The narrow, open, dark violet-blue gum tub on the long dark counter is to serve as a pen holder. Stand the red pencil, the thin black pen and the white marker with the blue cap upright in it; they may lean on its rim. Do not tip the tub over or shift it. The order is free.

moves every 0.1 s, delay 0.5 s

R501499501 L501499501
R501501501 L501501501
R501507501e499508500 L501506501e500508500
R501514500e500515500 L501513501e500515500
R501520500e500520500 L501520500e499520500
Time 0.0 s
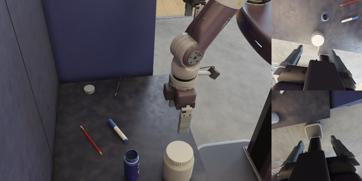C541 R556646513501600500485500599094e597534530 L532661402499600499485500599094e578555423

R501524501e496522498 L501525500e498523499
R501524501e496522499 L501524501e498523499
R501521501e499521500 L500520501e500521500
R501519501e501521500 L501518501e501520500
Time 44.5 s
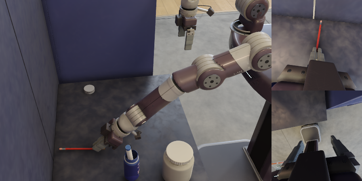C541 R554678527501600500485500599094e597566536 L464730429433574498497501600006e558646438

L503473499
L503472499499501500500
L503470500498503500500
L503466500496508501500
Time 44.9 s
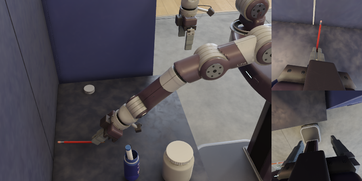C541 R554678527501600500485500599094e597566536 L464720429433574498497501600006e558636438

L503460500493514502500
L505453499489519503500
L506448499487522504500
L507446499485524504500
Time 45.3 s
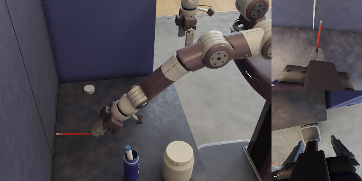C541 R554678527501600500485500599094e597566536 L465709429433574498499502600006e559625438

L508448499483525504500
L508452498482525505500
L509457497481524506500
L509462496479523506500e514481499
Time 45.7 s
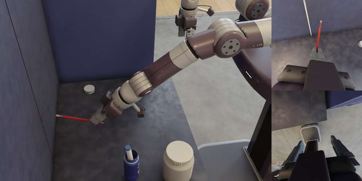C541 R554678527501600500485500599094e597566536 L466690429431572504521515597006e565615437

L510466496477521505500
L510471496476519504500
L510476495476518503500
Re504503501 L511481494475516501500
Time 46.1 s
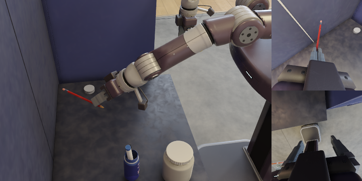C541 R554678527501600500485500599094e597566536 L469669428429569511551540576006e573605435

L511485494473515500500
L511488494472513499500
L510491493472512498500
L510496494472511496500
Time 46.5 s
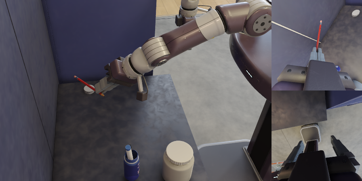C541 R554678527501600500485500599094e596565536 L474654426427568509567566534006e581595435

L510498493472510495500
L510500493472508493500
L510503493472507491500
L509504493473507490500
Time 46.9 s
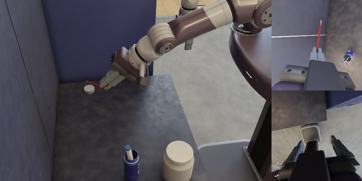C541 R554678527501600500485500599094e597566536 L478649423429570495570570490006e585591438

L509506493472507488500
L509508493473506487500
L508508494475505487500
L506506495481503489500
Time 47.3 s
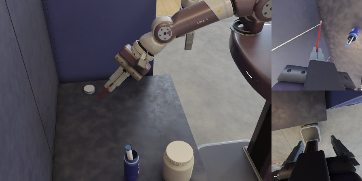C541 R554678527501600500485500599094e597566536 L482650421435571475573550454006e587589442

L504504497488502493500
L503501499494501497500
hold
hold
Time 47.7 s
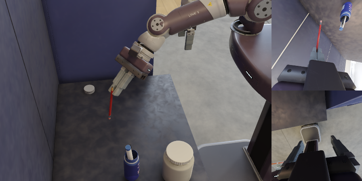C541 R554678527501600500485500599094e597566536 L485653419443569456573518434006e585592445

L501500500
hold
hold
hold
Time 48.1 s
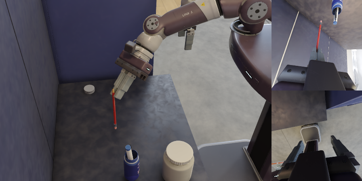C541 R554678528501600500485500599094e597566536 L486654418448566446572500431006e582594448

hold
hold
hold
hold
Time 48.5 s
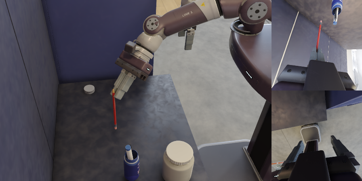C541 R554678528501600500485500599094e597566536 L486655418448566446572501431006e582594448

hold
L508498495
L516497488501500499500
L525495480502500499500
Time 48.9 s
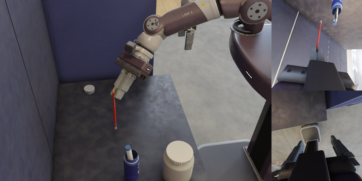C541 R554678528501600500485500599094e597566536 L486655418448567446572501431006e582594448

L531496475503500499500
L527502477503499499500
L519510484502499499500
L510516492
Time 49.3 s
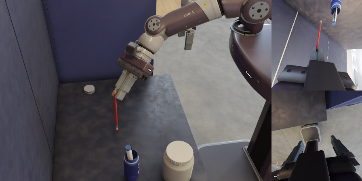C541 R554678528501600500485500599094e597566536 L488654416448567446572501431006e583594448

L503520499
L501524501
L501527501
L502528501
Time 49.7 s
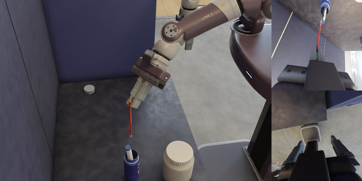C541 R555678527501600500485500599094e597566536 L499655407449569449572503431006e592588443

L502529502
L502531502
L502531502
L501530502
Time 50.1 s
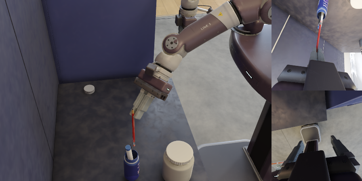C541 R554678527501600500485500599094e597566536 L501666406450570449573502431006e591593442

L501528501
L502524501
L502519501
Re499499500 L501513501e501515500
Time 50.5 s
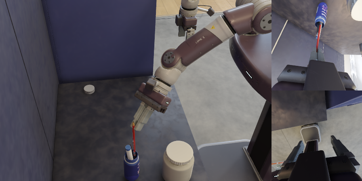C541 R554678527501600500485500599094e597566536 L501678406450570449573502431006e588599442

L501507501500500500510
L501502501501500500509
L501500500
L501499500500500500500
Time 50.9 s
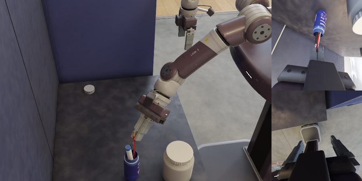C541 R554678527501600500485500599094e597566536 L501691407450570450572502431006e586607442

L501499500
hold
hold
hold
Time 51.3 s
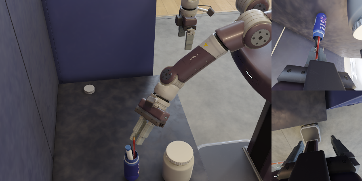C541 R554678527501600500485500599094e597566536 L501693407450571450572503431015e586611442

hold
hold
L503494502
L506488505
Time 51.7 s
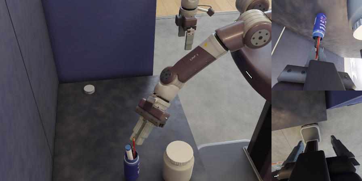C541 R554678527501600500485500599094e597566536 L501694407450571450573503431015e586611442

L511478510
L516470515500500500537
L518464517
L518462518500500500540
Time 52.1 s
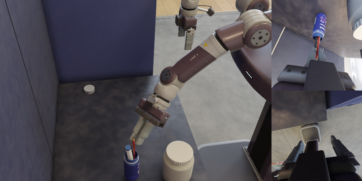C541 R554678527501600500485500599094e597566536 L501693407450571450573503431015e586611442

L518462518500500499519
Re500499500 L518464517e518469506
L513472513e512473504
Re500500500 L509481508e506481503
